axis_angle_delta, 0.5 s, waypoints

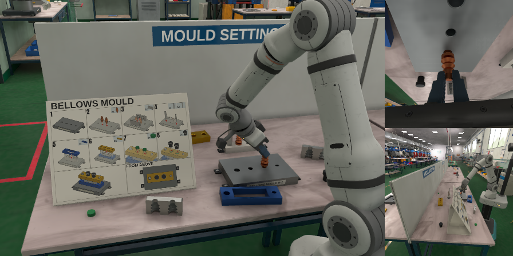R 255 -385 88, -51 -37 -78, 59 -80 -1, 11. Base. Camera 279 595 622, 19 -88 -43, -97 -22 2

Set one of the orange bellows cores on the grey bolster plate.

position: 0.0 0.0 -0.9; rotation: -0.66 -0.47 0.58 0.1; gripper: 2.6
base: 0.0 0.0 0.0
